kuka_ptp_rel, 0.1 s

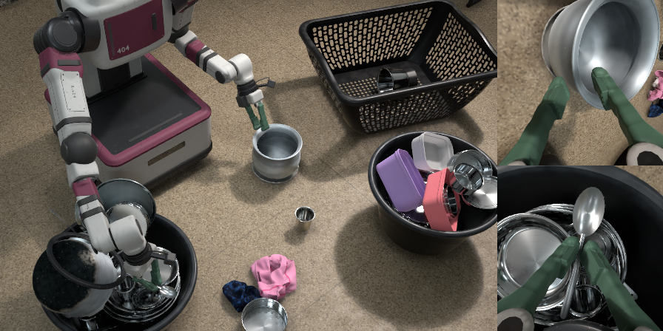R joints 47 27 21 -144 63 -42, 578 -297 183, 21 13 -97, 38 -92 -4, 5. L joints -31 7 117 12 -54 83, 277 326 141, 54 1 -84, 84 0 54, 28. Torso joints 179. Camera 1392 -716 1662, -49 44 -75, 64 77 3

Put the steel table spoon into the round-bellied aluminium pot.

R: PTP_REL {A1 -0.08, A2 -0.37, A3 2.04, A4 2.25, A5 1.57, A6 3.67}
R: GRIP(0.2)
L: PTP_REL {A1 0.88, A2 0.63, A3 2.64, A4 0.56, A5 -2.84, A6 -1.46}
L: GRIP(30.0)
